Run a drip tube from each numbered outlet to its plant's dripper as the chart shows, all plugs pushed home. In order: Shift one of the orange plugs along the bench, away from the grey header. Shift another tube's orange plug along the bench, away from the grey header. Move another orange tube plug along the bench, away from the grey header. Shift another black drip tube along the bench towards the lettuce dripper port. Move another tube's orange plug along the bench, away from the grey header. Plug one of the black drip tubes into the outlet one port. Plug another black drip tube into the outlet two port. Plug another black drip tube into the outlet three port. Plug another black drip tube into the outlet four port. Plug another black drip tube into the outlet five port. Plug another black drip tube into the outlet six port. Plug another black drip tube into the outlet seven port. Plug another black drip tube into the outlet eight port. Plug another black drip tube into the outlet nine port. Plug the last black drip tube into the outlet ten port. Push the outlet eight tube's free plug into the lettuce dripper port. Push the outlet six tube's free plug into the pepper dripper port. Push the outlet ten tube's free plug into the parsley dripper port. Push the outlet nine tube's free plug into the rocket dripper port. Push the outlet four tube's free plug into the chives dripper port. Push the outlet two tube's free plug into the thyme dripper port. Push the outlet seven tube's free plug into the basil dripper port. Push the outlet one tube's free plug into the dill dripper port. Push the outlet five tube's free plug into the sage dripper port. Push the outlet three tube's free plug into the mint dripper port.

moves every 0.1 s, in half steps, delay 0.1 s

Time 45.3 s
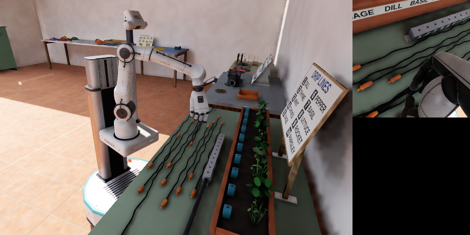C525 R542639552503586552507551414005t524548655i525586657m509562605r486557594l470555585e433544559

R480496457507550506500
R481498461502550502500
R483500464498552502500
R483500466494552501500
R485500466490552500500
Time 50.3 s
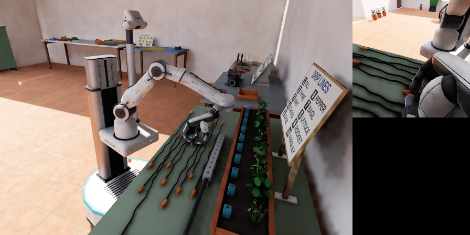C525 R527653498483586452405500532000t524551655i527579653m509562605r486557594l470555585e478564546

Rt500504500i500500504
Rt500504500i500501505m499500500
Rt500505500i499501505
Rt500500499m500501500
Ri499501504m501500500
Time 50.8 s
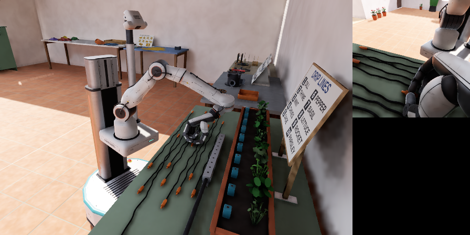C525 R527653498483586452405500532000t524555656i528573652m508562605r486557594l470555585e478564546

Rt501505497i499504503
Rt501509496i499502502m500500497r500500497l500501497
Rt502512495i500499501m500499495r500500496l501500496
R496508501r500500496l501500496
R496500501t502512495m500500495r500500496l501501496
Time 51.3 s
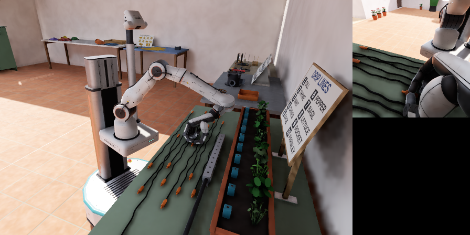C525 R528654498484586452405500532000t524555655i528573652m509562602r486557591l470556582e478564546

R495490497m500500495r500500496l501501496
R491482486i500497500r500500496
R486476477t501510495i500495499m500500496r500501496l500501497
R485476474m500500496r499501496l500500497
R488480477i501495498m500500496r499501496l500501497
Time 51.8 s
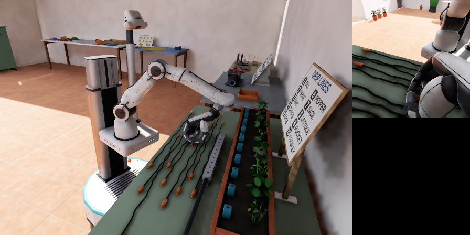C525 R526650495483586452405500532000t524558655i527574654m509561596r487557585l471557577e476563545

R495488487i501494498m500501496r499501497l500501497
Rr500502498l500501498
Rm500502498r500502498l500501498
Rt501508496i500497499m500501497r500501497l500501498
Rt501503498i500502501m500501497r500502497l500501498
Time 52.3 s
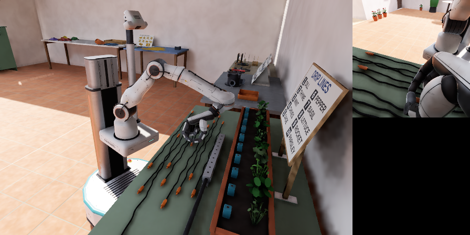C525 R525648492483586452405500533000t524558656i527574655m509563590r486559580l469559573e475563544

Rt501502498m500500501r500501501l500500501
Rm500500505r500500504l501499504
Rm500499507r500499505l501498505
Rm500499505r500499504l501499504
Rm500499503
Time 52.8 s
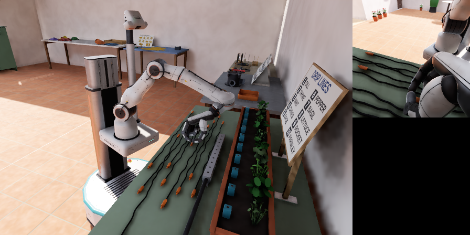C525 R525648492483586452405500533000t524558655i527576655m509563592r486560583l469558575e475563544

Rm500500502r500499502
hold
Rr499500501l501499501
hold
hold
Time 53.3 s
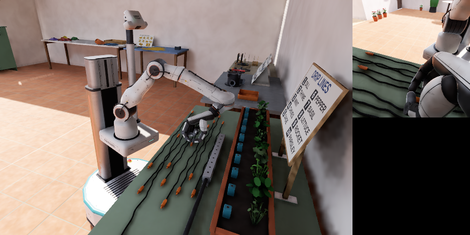C525 R525648492483586452405500533000t524558655i527576655m509562596r486558586l470557577e475563544

hold
hold
hold
hold
hold
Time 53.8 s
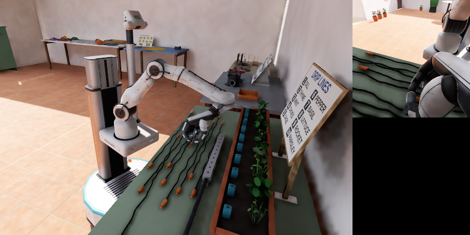C525 R525648492483586452405500533000t524558655i527576655m509562596r486559586l470557578e475563544

hold
hold
hold
hold
hold
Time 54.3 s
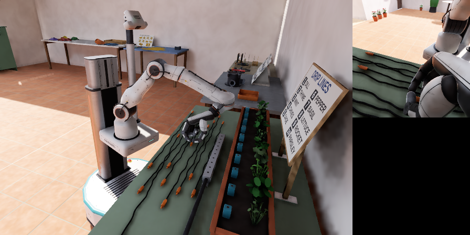C525 R525648492483586452405500533000t524558655i527576655m509562596r486559586l470557578e475563544

hold
hold
hold
Rt501503498i500499500
hold
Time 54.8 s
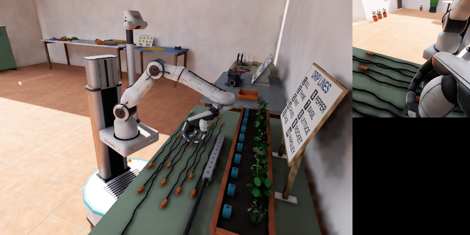C525 R525648492483586452405500533000t524558655i527576655m509562596r486559586l470557578e475563544

hold
Rt500503499
hold
hold
hold
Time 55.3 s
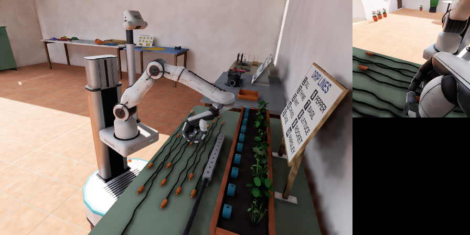C525 R525648492483586452405500533000t524558655i527576656m509562596r486559586l470557578e475563544

hold
Rt501502498
hold
hold
hold
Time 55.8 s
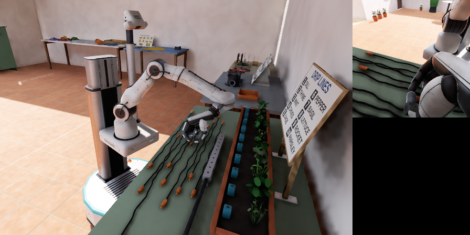C525 R525648492483586452405500533000t524558655i527576656m509562596r486559586l470557578e475563544

hold
hold
hold
hold
hold
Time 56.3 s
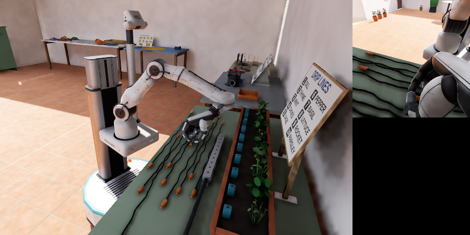C525 R525648492483586452405500533000t524558655i527576656m509562596r486559586l470557578e475563544

hold
hold
hold
hold
hold
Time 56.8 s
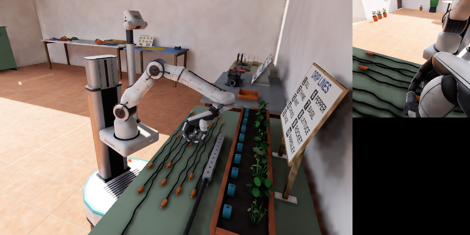C525 R525648492483586452405500533000t524558655i527576656m509562596r486559586l470557578e475563544

hold
R488498481
R480498459500502500500
R473500441
R469500432500502500500
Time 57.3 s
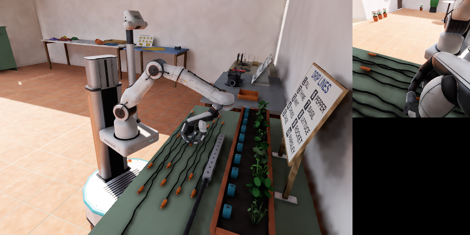C525 R523648488483586452406500533000t524558655i527576656m509562596r486559586l470557578e475562543

R466500426500502500500
R466498426
R467498424500502500500
R466498428
R469502432498502500500
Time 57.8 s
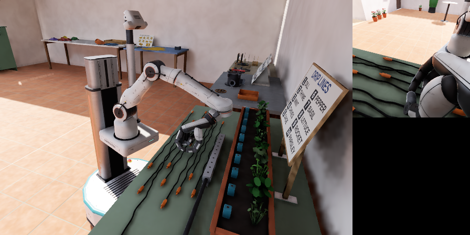C525 R515648468482586453406499535000t524558655i527576656m509562596r486559586l470557578e472563535

R475506444
R482512459
R487518475498500500500
R492522482
R493522486
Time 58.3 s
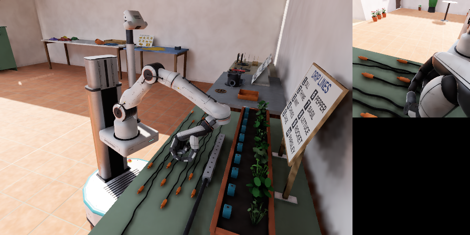C525 R509651454481586453407500536000t524558655i527576656m509562596r486559586l470557578e472565529

R495512493
hold
hold
hold
hold
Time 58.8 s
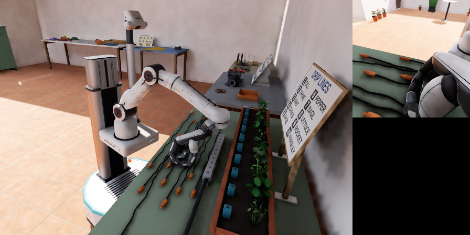C525 R509654452481586452407500536000t524558655i527576656m509562596r486559586l470557578e472566528

Rt500501499i500501500m500500501r500500501l500500501
Rt500496500i499505501m500500503r500500503l500500502
Rt500490500i499509501m500500508r500498505l500500504
Rt500489500i498509501r500498505l500500504
Rt500493500m500499505r500499504
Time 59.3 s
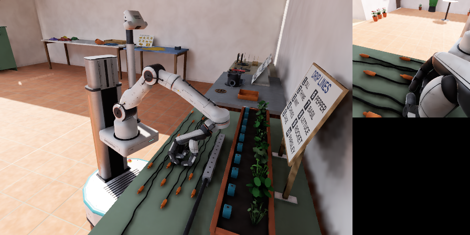C525 R509654452481586452407500536000t524552655i526583656m509562602r486557590l469557581e472566528

Rm499500503r500500503l501500502
hold
Rl501499501
R498488500l500499501
R498468500
R500454510
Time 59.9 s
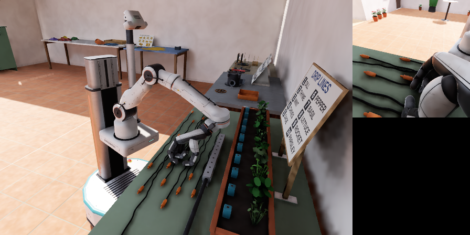C525 R509653452481586452407500536006t524547655i525587657m509562606r486557594l469556584e472566528

R505454526
R515462546
R524470572i501500500
R529476588500498500500
R533478597
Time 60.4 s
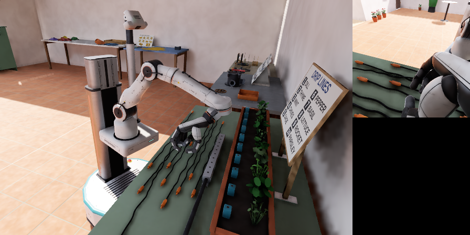C525 R513642464482586452407500536006t524547655i526587657m509562606r486557594l469556584e470562533

R533484599
R532494601502498502500i499500500
R533502599
R532508601500498500500
R530514594
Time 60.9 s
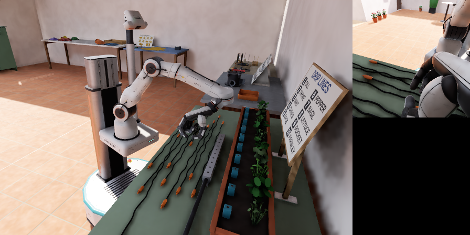C525 R523640494483586451406500533006t524547655i525587657m509562606r486557594l469556584e472560546

R527520585
R520530561
R507538526
R498534502502498498500
hold
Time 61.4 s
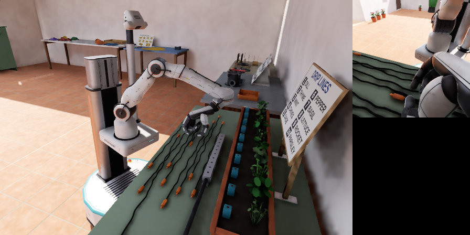C525 R528648507483585451405500533006t524547655i525587657m509562606r486557594l469556584e476562550

R498500500502500498500
hold
hold
R493504484
R488508469
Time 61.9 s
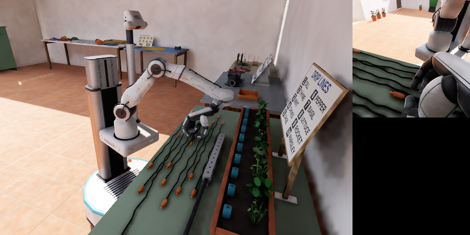C525 R528649506483586452405500532006t524547655i525587657m509562606r486557594l469556584e476562550

R485512464
R487512467500502500500
R492514480
R496514491
R496514497
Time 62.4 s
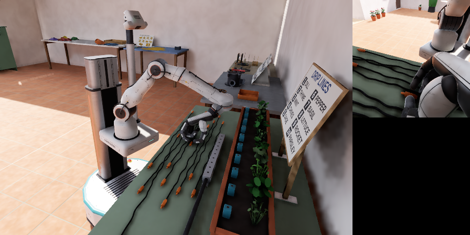C525 R525653499483586452406499533006t524547655i525587657m509562606r486557594l469556584e476563547

R496512499500500498500
R498508502
Ri500499500
hold
Ri499499501
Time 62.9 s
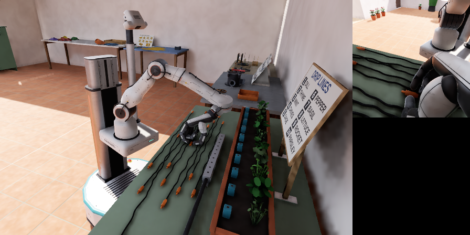C525 R525655499483586452406500533006t524547655i526587656m509562606r486557594l469556584e477563546

Ri499498501
Rt500504500i499501501
Rt500505500
hold
Rt500503500
